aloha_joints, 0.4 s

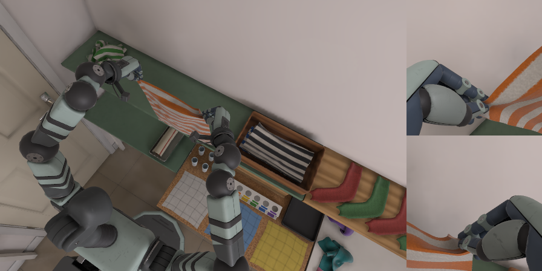R joints 161 35 62 83 41 -30 -3, 510 -88 790, 20 68 -71, 96 0 27, 0, tips 13 37 104, 18 42 105, 3 40 105, -10 38 102. L joints 165 11 52 54 77 -37 -50, 510 173 794, 26 0 -97, -97 -1 -26, 0, tips 13 -38 103, 19 -42 106, 3 -37 104, -11 -38 102. Torso joints 838. Base. Camera 166 -237 1431, 39 17 -91, 50 -86 6
[2.879, 0.194, 0.916, 0.940, 1.348, -0.639, -0.875, 0.00, 0.013, -0.038, 0.103, 0.019, -0.042, 0.106, 0.003, -0.037, 0.104, -0.011, -0.038, 0.102, 2.813, 0.607, 1.090, 1.450, 0.714, -0.529, -0.045, 0.00, 0.013, 0.037, 0.104, 0.018, 0.042, 0.105, 0.003, 0.040, 0.105, -0.010, 0.038, 0.102, 0.838, 0.000, 0.000, 0.000]

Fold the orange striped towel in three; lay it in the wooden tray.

[2.900, 0.190, 0.913, 0.932, 1.348, -0.642, -0.881, 0.00, 0.017, -0.065, 0.088, 0.015, -0.021, 0.095, 0.005, -0.030, 0.100, -0.011, -0.039, 0.102, 2.831, 0.612, 1.091, 1.466, 0.717, -0.520, -0.048, 0.00, 0.017, 0.066, 0.087, 0.015, 0.021, 0.094, 0.004, 0.030, 0.099, -0.011, 0.039, 0.102, 0.838, 0.000, 0.000, 0.000]
